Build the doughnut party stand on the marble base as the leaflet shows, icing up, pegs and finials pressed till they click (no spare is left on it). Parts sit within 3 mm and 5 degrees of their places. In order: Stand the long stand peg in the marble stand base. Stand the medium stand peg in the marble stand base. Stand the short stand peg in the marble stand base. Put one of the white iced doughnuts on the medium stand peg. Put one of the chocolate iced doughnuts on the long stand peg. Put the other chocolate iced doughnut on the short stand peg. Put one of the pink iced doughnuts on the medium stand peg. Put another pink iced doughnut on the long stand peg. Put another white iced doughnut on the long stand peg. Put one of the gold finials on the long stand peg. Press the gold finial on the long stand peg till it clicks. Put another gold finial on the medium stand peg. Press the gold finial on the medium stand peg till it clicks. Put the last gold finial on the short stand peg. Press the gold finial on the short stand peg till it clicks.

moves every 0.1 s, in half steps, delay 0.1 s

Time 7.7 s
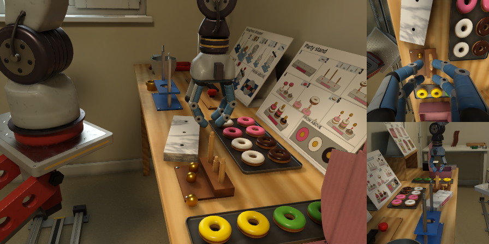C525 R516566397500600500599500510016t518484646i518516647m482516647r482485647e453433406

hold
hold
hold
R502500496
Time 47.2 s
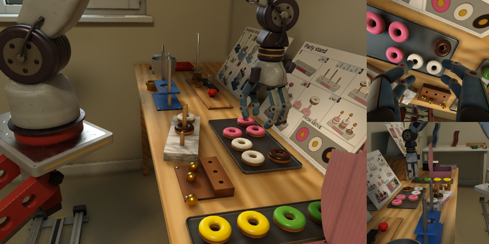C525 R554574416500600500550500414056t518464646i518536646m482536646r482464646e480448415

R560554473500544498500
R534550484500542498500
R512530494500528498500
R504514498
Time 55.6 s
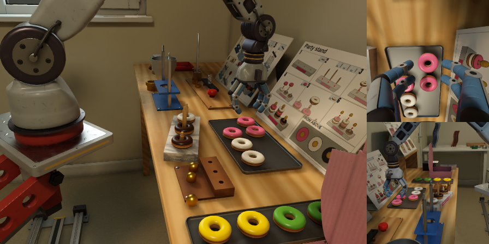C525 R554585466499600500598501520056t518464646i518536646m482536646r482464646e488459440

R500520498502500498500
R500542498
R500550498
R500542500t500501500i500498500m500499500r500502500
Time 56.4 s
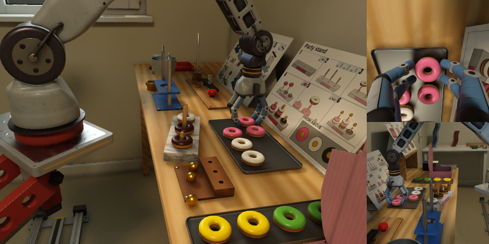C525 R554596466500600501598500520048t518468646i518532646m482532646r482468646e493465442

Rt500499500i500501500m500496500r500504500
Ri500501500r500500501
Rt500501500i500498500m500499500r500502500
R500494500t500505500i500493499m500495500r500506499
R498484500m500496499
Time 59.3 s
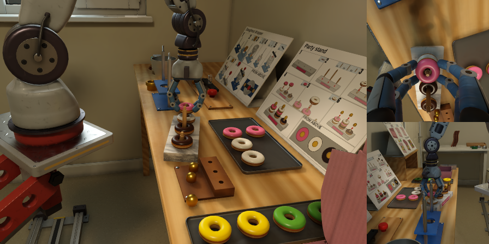C525 R504583459500600501600500492039t518472646i518527646m482527646r482473646e460438435

R500514500t500499500i500501500m500501500r500499500
hold
Rt500499500i500501500m500501500r500499500
Rt500499500i500501500m500502500r500499500
Rt500497500i500504500m500504500r500496500
Rt500493500i500508500m500508500r500491500
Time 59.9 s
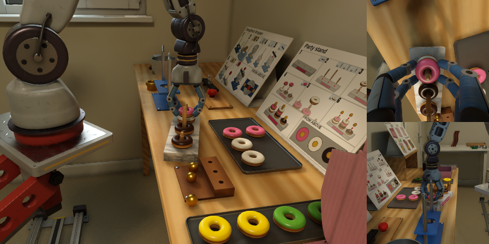C525 R503586459501600501600499492042t518471646i518528646m482528646r482472646e462440437

Rt500493500r500492500
R500488500t500496500r500495500
R500468500
R510446494
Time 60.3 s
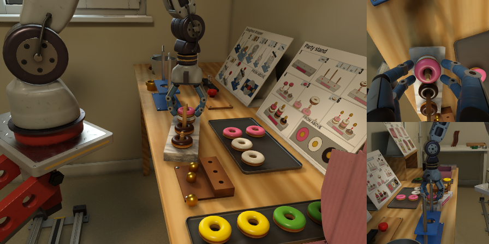C525 R503585459501600501600499492055t518464646i518535646m482535646r482464646e462440437

R528434488
R552448479500494500500
R576482469498488502500
R590516461498482502500
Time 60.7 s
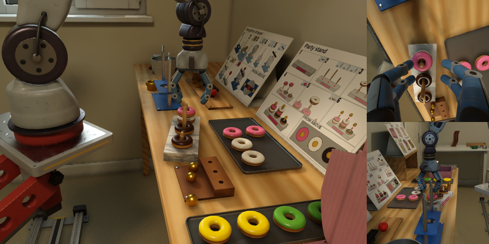C525 R509574457501600501600499494056t518464646i518536646m482536646r482464646e456436431

R595532459498480500500
R590538461500480500500
R586540463500480500500
R570536469498480498500
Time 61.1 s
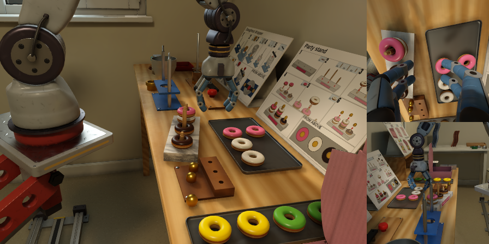C525 R527579449500600500600500507056t518464646i518536646m482536646r482464646e470442430

R552532477498480498500
R530522486500484500500
R514510494500492500500
hold
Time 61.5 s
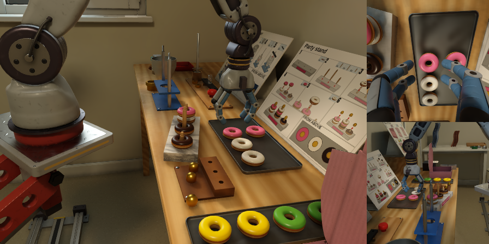C525 R539585444500600500598501520056t518464646i518536646m482536646r482464646e480449429

hold
R498504500
R498522502
R498542502
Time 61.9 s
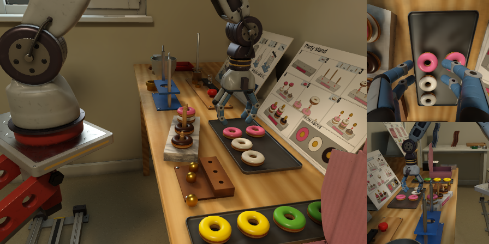C525 R539585444500600500598500521056t518464646i518536646m482536646r482464646e481449429

R498548500
R498542500500502498500t500501500i500498500m500499500r500502500
R500530500t500505500i500495500m500495500r500505500
R500522500t500508500i500492500r500508500
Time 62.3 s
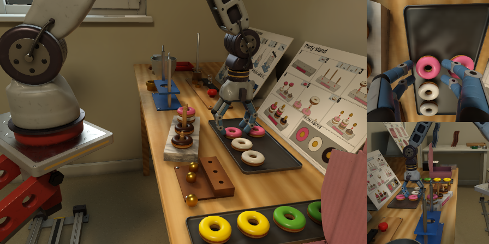C525 R539594444500600500598500520056t518464646i518536646m482536646r482464646e485454430

Rt500504500i500495500r500505500
R500504500t500504500i500495500m500496500r500505500
Rt500499500i500501500m500496500r500500501
Rm500496500
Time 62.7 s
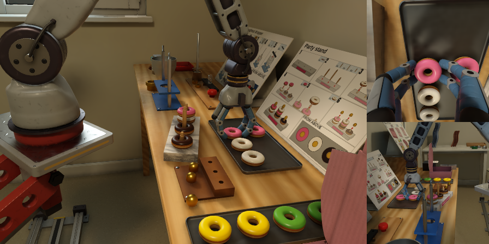C525 R539597444501600500598499520044t518470646i518530646m482531646r482470647e487455431

Rt500502500i500496499m500498500r500504499
R500494500t500504500i500493499m500495499r500507498
R500484500
R494466500m500495499
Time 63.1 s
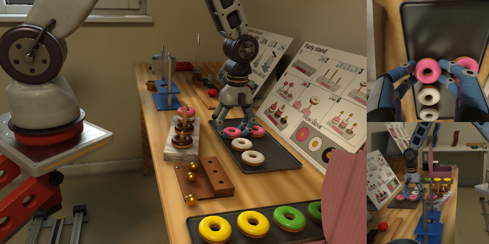C525 R539596444501600500598499520042t519471646i518529646m482529646r482471646e487455431

R484452498
R462438496500506500500
R440434493500512500500t500503499
R422432491500516502500
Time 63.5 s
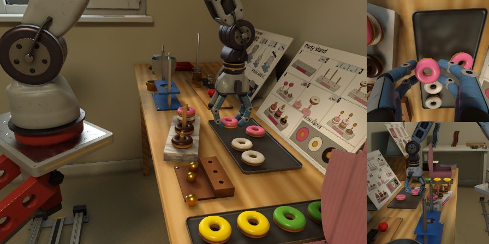C525 R534586443501600500598499517041t519471646i518528646m482528646r482472646e480449429

R418434491500516502500
R418436491500516500500
R416438489500516500500
R416444489500516502500
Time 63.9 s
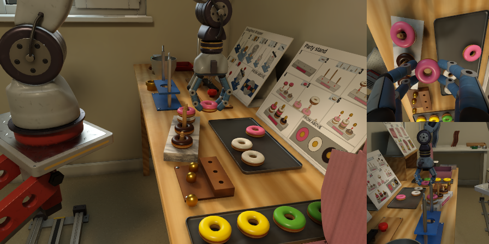C525 R517572441501600500600499506040t519472646i518528646m482528646r482472646e461437425

R420456491500516502500r500503500
R440488493500516502500
R462514496500514502500
R484518498500510502500
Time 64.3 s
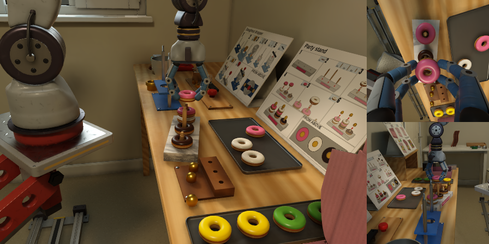C525 R503566440501600500600499495039t519472646i518527646m482527646r482472646e445430421

hold
R500500500
hold
R500502500
R502508500
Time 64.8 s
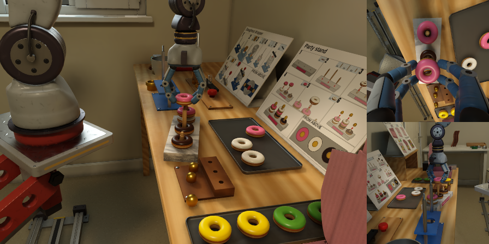C525 R501568439500600500600500492039t519472646i518527646m482527646r482472646e445430421

R502518498
R502532498
R502546500
R500558500
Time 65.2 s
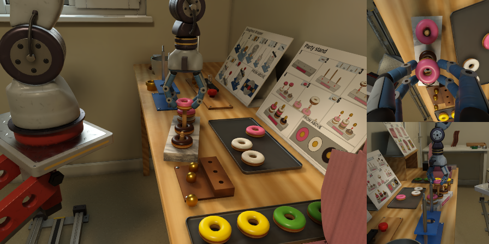C525 R502572439500600500600500492039t519472646i518527646m482527646r482473646e449432422

R500560500
R500552500
R500540500i500498500m500498500
R500526500t500501500i500499500m500499500r500501500
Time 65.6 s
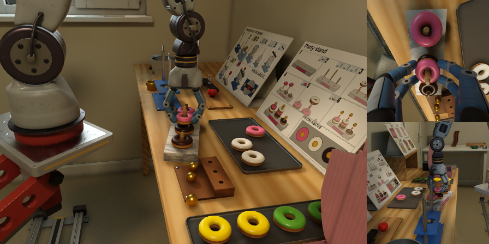C525 R502584439500600500600500492039t519472646i518527646m482527646r482473646e459436426

R500512500t500499500i500501500m500501500r500499500
hold
R500502500t500499500i500501500m500501500r500499500
Rt500498500i500502500m500502500r500499500
